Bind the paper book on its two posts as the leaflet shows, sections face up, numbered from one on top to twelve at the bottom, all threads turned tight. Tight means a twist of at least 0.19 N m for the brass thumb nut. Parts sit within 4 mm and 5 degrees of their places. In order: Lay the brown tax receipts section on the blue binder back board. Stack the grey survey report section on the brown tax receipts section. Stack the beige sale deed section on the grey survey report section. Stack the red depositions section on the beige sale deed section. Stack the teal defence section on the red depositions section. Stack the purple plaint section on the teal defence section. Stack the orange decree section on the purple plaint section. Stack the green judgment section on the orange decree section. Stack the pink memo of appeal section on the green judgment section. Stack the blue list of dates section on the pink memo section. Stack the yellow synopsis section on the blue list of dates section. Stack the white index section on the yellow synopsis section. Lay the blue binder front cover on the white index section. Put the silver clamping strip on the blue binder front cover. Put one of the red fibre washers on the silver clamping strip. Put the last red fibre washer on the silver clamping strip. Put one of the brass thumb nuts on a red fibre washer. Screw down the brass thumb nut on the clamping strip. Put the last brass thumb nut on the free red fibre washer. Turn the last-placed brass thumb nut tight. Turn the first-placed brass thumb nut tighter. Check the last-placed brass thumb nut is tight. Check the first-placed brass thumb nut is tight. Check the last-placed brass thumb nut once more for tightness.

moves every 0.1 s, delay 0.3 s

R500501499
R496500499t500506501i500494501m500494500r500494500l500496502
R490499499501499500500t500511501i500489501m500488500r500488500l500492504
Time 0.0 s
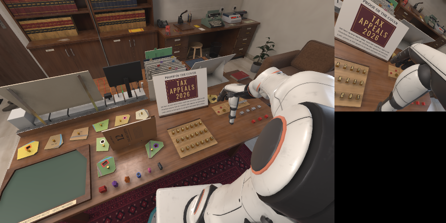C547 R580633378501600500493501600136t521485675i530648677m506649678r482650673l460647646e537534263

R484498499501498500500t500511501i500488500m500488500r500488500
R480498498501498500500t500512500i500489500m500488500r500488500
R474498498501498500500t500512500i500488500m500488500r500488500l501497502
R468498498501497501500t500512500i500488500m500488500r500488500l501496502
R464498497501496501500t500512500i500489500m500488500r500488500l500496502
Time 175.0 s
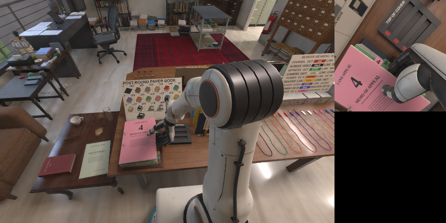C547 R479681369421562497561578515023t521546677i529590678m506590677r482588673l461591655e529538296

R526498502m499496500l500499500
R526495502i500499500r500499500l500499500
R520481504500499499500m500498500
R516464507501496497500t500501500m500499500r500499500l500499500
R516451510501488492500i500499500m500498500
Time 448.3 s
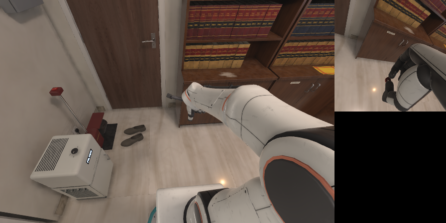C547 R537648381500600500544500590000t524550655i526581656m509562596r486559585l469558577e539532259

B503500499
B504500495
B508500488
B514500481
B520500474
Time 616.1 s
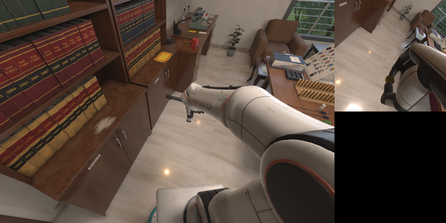C547 R537649380500600500543500590008t525545654i525585656m509564589r486561579l469560572e539532256

B544497440
B540498446
B537499451
B532499456
B528499462
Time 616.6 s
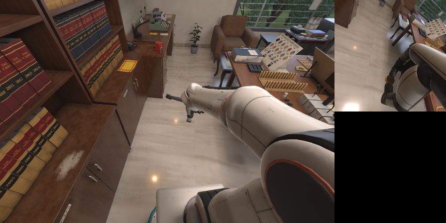C547 R537649380499600500543500590008t525545654i525585656m509564589r486561579l469560572e539532257

B523499469
B518499475
B513500481
B509500488
hold
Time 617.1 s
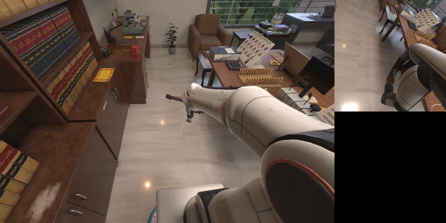C547 R537649380499600500543500590008t525545654i525585656m509564589r486561579l469560572e539532258

hold
hold
hold
hold
hold
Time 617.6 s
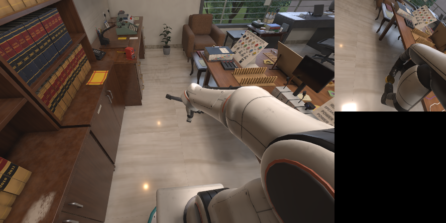C547 R536649380500600500543500590008t525545654i525585656m509564589r486561579l469560572e539532259

B502500500
B507500500
B512500500
B517500500
B522499500
B527499500
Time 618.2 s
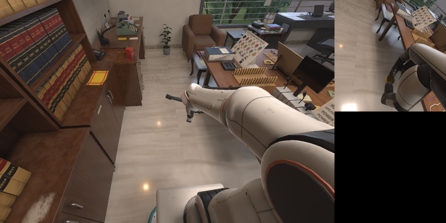C547 R536648380500600501543500590008t525545654i525585656m509564589r486561579l469560572e539532259

B532499500
B537500500
B541500500
B545499500
B549499500
